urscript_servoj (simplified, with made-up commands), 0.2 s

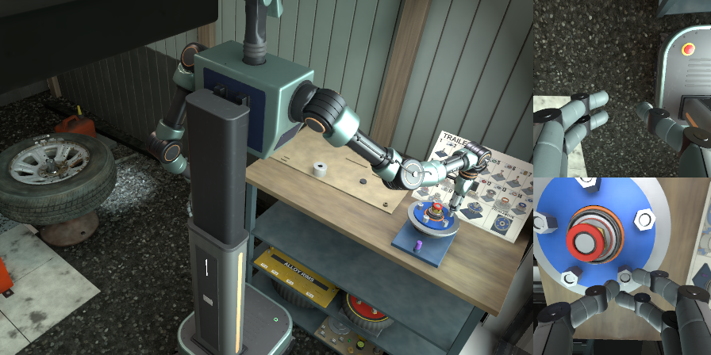R joints 30 43 55 36 -92 -27, 497 -595 1001, 0 0 -100, 100 8 0, 3, tips 0 -11 143, 12 18 147, -12 0 141. L joints -32 8 72 0 -41 89, 104 331 659, -2 12 -99, -8 -99 -12, 30, tips 0 24 145, 12 -23 147, -12 -23 147. Torso joints 886. Base. Camera -889 -730 2028, 64 45 -62, 61 -79 6
right: servoj([0.5166, 0.7472, 0.9661, 0.6287, -1.6142, -0.4787])
right: rq_move(249)
right: set_thumb([0.000, -0.011, 0.143])
right: set_index([0.012, 0.018, 0.147])
right: set_middle([-0.012, 0.000, 0.141])
left: servoj([-0.5639, 0.1463, 1.2644, 0.0045, -0.7211, 1.5615])
left: rq_move(195)
left: set_thumb([0.000, 0.024, 0.145])
left: set_index([0.012, -0.023, 0.147])
left: set_middle([-0.012, -0.023, 0.147])
set_torso([0.886])
set_base([0.000, 0.000, 0.0000])

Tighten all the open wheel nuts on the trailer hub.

right: servoj([0.5208, 0.7477, 0.9655, 0.6290, -1.6193, -0.4787])
right: rq_move(233)
right: set_thumb([0.000, -0.015, 0.145])
right: set_index([0.012, 0.015, 0.147])
right: set_middle([-0.012, 0.012, 0.146])
left: servoj([-0.5629, 0.1459, 1.2638, 0.0046, -0.7215, 1.5614])
left: set_thumb([0.000, 0.024, 0.146])
